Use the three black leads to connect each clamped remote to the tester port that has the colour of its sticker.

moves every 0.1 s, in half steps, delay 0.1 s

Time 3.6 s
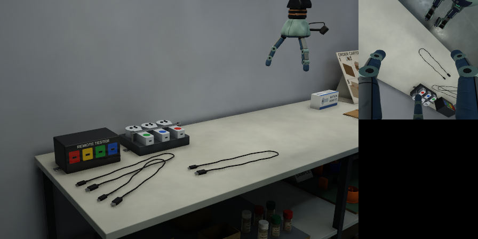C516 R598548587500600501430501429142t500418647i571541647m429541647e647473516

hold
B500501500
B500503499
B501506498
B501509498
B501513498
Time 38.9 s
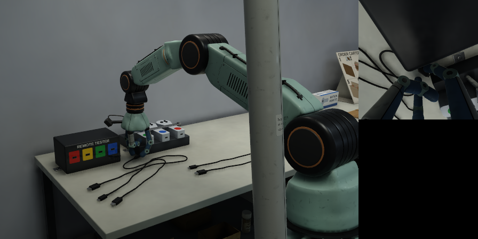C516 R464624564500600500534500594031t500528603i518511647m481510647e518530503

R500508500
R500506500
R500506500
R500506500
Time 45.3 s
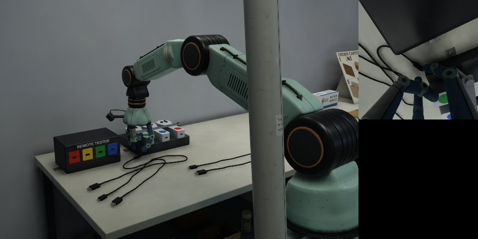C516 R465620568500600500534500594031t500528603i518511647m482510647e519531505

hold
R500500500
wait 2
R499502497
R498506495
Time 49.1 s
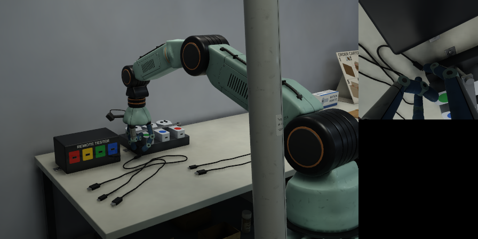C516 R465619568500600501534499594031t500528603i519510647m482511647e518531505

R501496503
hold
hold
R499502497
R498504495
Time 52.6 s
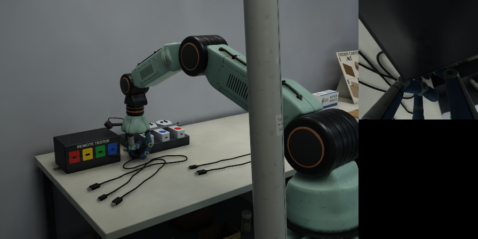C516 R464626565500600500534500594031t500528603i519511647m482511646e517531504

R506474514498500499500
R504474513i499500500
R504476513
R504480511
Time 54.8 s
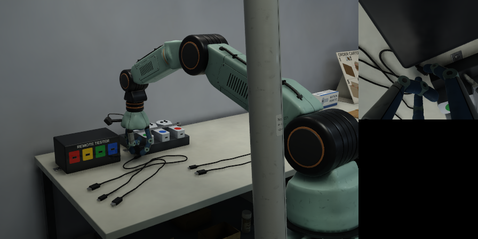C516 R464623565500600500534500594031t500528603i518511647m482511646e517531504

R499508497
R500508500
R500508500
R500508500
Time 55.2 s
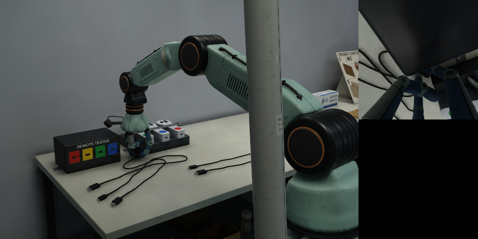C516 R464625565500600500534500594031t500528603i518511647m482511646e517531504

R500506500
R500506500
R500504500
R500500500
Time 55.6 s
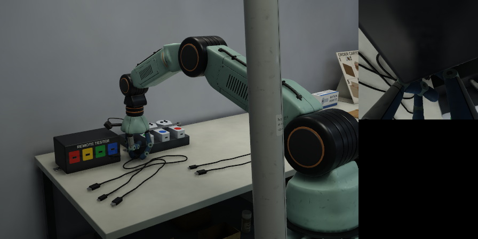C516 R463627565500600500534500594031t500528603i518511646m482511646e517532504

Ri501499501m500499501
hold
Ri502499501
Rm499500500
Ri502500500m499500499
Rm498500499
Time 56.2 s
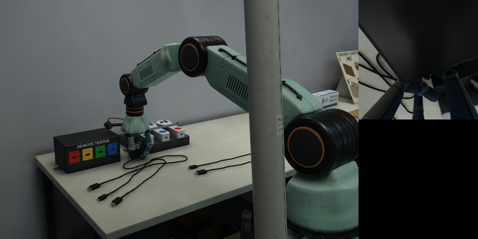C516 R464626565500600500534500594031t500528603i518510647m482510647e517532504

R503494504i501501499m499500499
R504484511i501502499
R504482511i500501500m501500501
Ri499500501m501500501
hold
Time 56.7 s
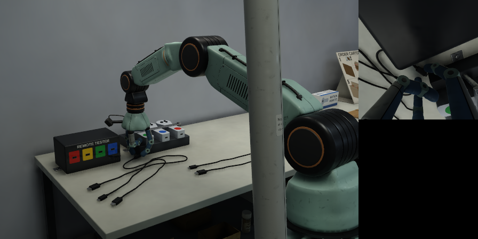C516 R464624566500600500535500594032t500528603i519511646m481510646e518532504

Ri499499500
R501496503
R503484508
R505476512
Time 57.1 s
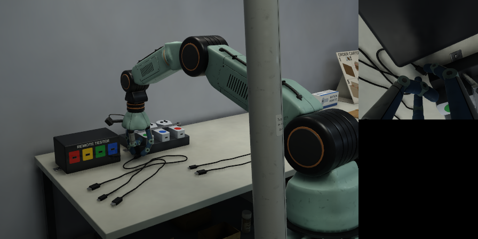C516 R464623566500600500535500594031t500528603i518510647m482510647e518531504

R504476513
R504482511
R502490505
hold
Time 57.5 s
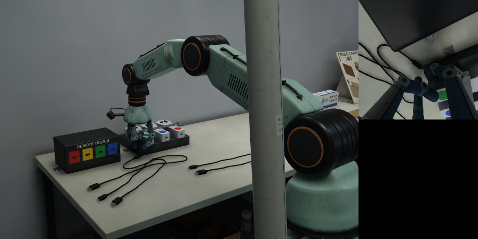C516 R465619569500600500534500594031t500528603i518510647m482510647e519531505

hold
hold
R499502502500492500500
R498502504500486500500
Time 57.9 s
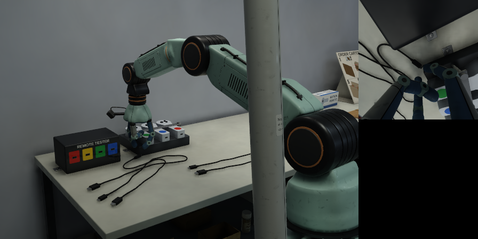C516 R465618569500600500534500594031t500528603i518510647m482510647e519531505

R498500504500484500500
R498498504499486502500
R499500502499492502500
hold
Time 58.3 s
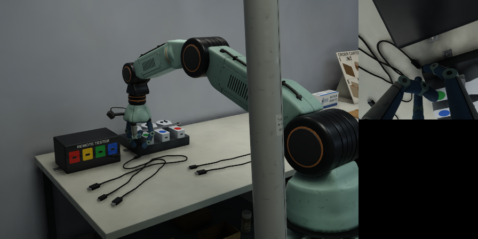C516 R465618570500600500524500597031t500528603i518510647m482510647e519532505

hold
hold
R499500497
R498502495
R497504492501502498500
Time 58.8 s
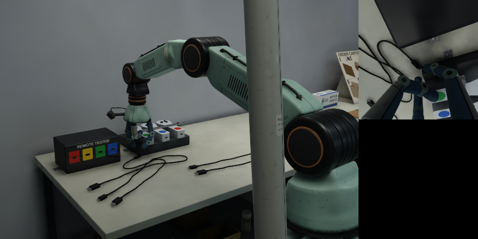C516 R465619570499600500523500597031t500528603i518510647m482510647e519532505

R497506492501504498500
R497506492500506500500
R497508492500506500500
R497508492500506500500
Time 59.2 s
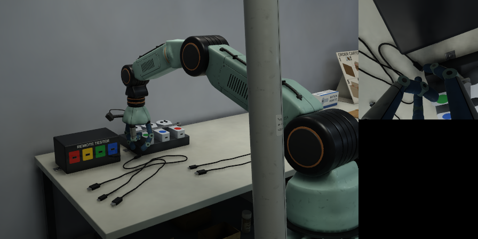C516 R464620568500600500527500596031t500528603i518510647m482510647e518531505

R497508492500506500500
R499506493500506500500
R499508493500506500500
R498508495500506500500
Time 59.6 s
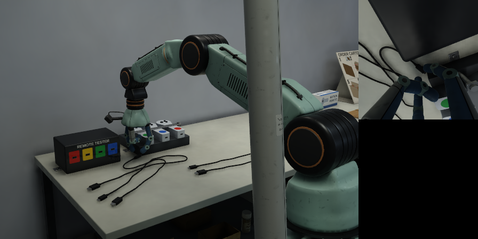C516 R464621566500600500531500595031t500528603i518510647m482510647e518531504

R498508495500506500500
R498510495
R500510496
R499512497
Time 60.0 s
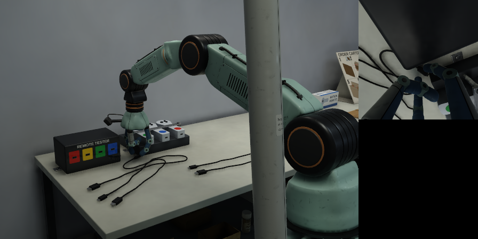C516 R463623565500600500534500594031t500528603i518510647m482510647e517531504

R501510498
R500508500
R500506500
R500506500
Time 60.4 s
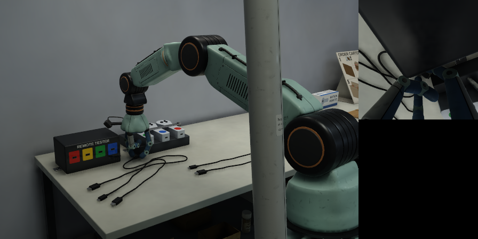C516 R463626565500600500534500594031t500528603i518510647m482510647e517531504

R500506500
R500506500
R500506500
R500500500
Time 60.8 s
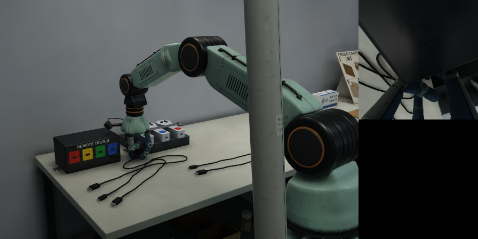C516 R463626565500600500534500594031t500528603i518510647m482510647e517532504

Ri500501500m499501500
hold
hold
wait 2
R502490505
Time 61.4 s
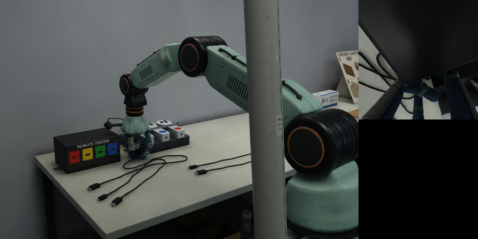C516 R463626564500600500534500594031t500528603i518511647m481511647e517532504

R505478512
R506474514m501500500
R504476513
R504476513
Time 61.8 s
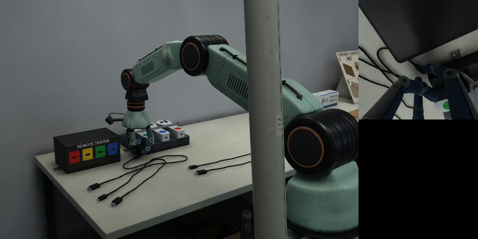C516 R464622567500600500534500594031t500528603i518511647m482511647e518531504

R504476513500502500500
R503486508
hold
hold
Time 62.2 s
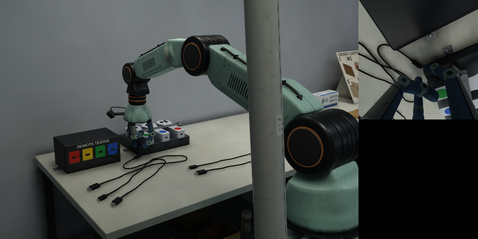C516 R465618569500600500535500594031t500528603i518511647m482511647e519531505

hold
hold
R499502497
R498504495
R497506492
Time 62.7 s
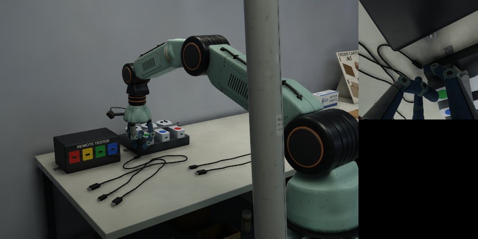C516 R465619569500600500535500594031t500528603i518511647m482511647e519531505

R497506492
R497506492
R497508492500498500500
R497508492
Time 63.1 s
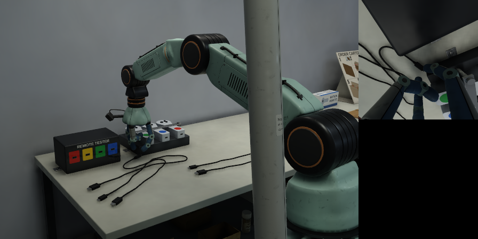C516 R464620567500600500535500594031t500528603i518511647m482511647e518530504

R496508494
R498508495
R498508495
R498508495
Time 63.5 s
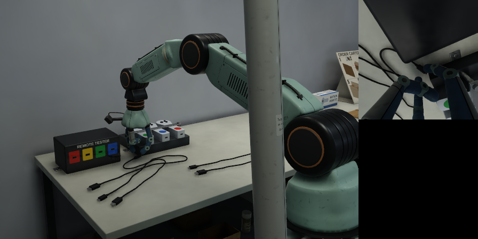C516 R464622565500600500534500594031t500528603i518511647m482511647e518530504

R500510496
R499510497
R499510497
R498510499
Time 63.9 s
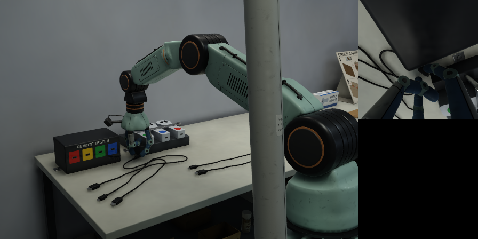C516 R464624565500600500534500594031t500528603i518511647m482511647e517530503

R500508500
R500508500
R500506500
R500506500
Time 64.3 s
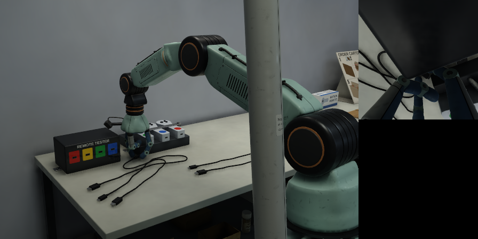C516 R464626564500600500534500594031t500528603i518511647m482511647e517531504

R500506500
R500506500
R500506500i500499500
R500500500m499500500
Ri500499501
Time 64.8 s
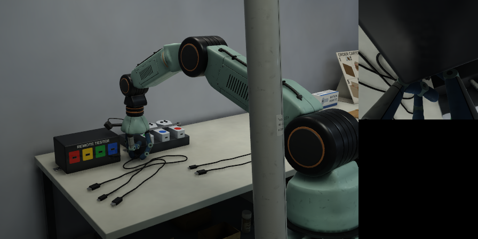C516 R464627564500600500534500594031t500528603i518511646m482510646e517532504

hold
hold
Ri501501500
hold
Ri501501499
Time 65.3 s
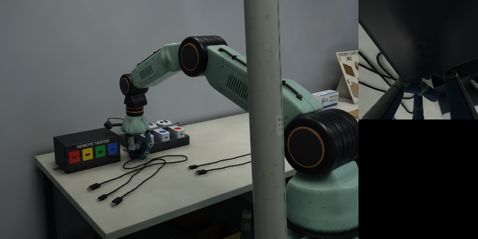C516 R464626564500600500534500594031t500528603i518510647m481511646e517532504

R500500500i501502499m501500500
R500498500
Ri500500501
hold
hold
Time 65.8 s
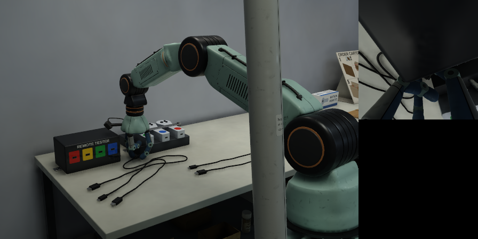C516 R464626564500600500534500594032t500528603i519512646m482511646e517531504

Ri499499500
Ri491495499m508495500
hold
Ri493496500
Ri495497500m505497500
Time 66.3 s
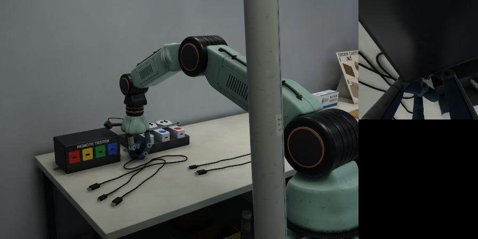C516 R464626564500600500534500594024t500528603i514508647m486508647e517531504

Ri492496499m508497498
Ri490495497m511496496
Ri488496495m513496494
Ri487497493m515496492
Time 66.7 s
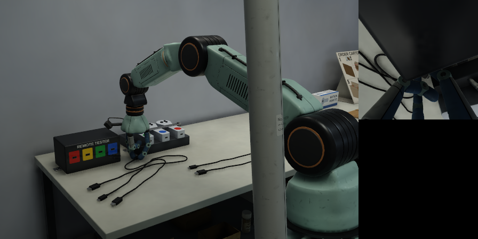C516 R464626564500600500534500594021t500528603i512505648m487506648e517531504

Ri486500492m517497490
Ri486502492m518499490
hold
hold
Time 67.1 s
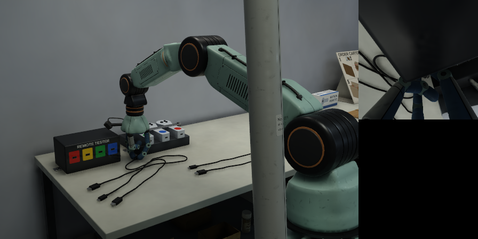C516 R464626564500600500534500594020t500528603i512504647m489505647e517531504

hold
R502500496
R504500493
R505500485500496500500
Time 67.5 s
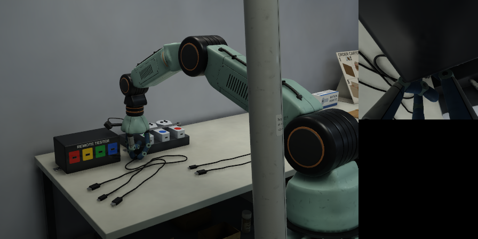C516 R464626564500600500534500594021t500528603i513505647m490506646e517531504

R508498479500492500500
R509498478500488500500
R507500481500486500500
R505500485500488500500
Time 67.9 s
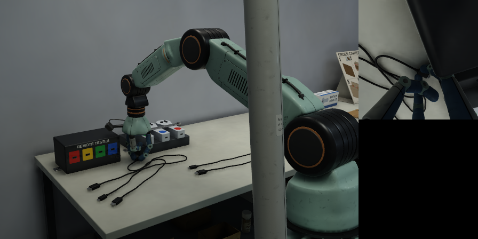C516 R465626560500600500529500596021t500528603i513506647m490506646e518526502

R505500489500492500500
R503500495498496499500
hold
hold
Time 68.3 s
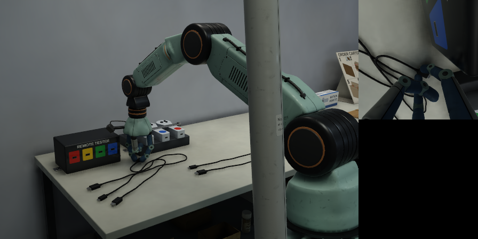C516 R466626558500600500522500597021t500528603i513506647m490506646e518524501

hold
Ri506503500m491505500
Ri510506500m489506499
Ri512507499m489506498
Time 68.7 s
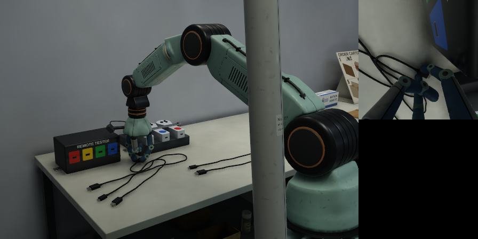C516 R466626558500600500522500598022t500528603i514506647m489507646e518524501

Rt500500499i507504500m492505499
Ri499500500m499501501
Ri495499501m502498502
hold
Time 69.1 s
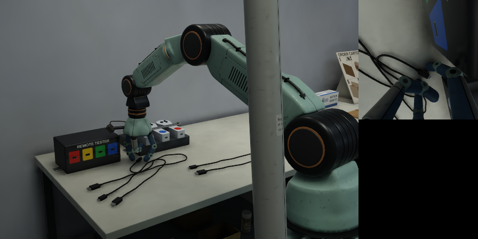C516 R466626558500600500522500597037t500528602i523512646m478513645e518524501

Ri497499500m503498501
hold
hold
R499496497502506501500
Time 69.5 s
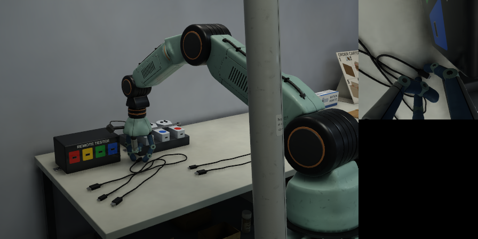C516 R466626558500600500522500597031t500528602i519511647m482511647e518524501

R497492496502512501500
hold
hold
R500500500
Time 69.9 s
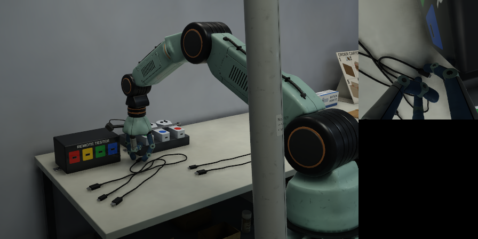C516 R466625557500600500527500596031t500528602i519510647m482511647e519523500

hold
Ri493496500m506496500
hold
hold
hold
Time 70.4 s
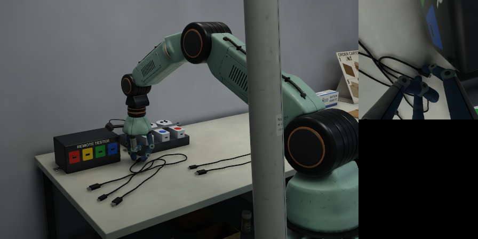C516 R466625557500600500527500596025t500528602i514508647m486508647e519523500

hold
hold
hold
hold
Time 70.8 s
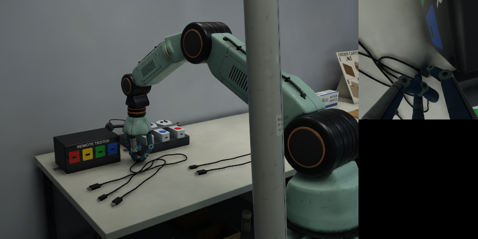C516 R466625557500600500527500596021t500528602i512507647m488507647e519523500

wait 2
R500502500
R500504500
R500504500
R500504500
R500506500i499501500m501500500
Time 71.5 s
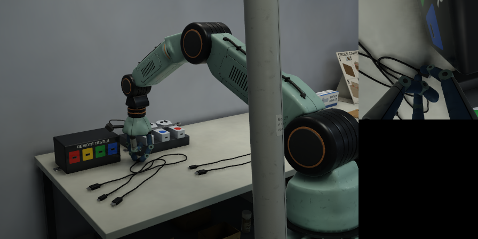C516 R466625557500600500527500596021t500528602i512506647m488507647e518523500

R500506500
Rm502501500
Ri500502501
Rm504501499
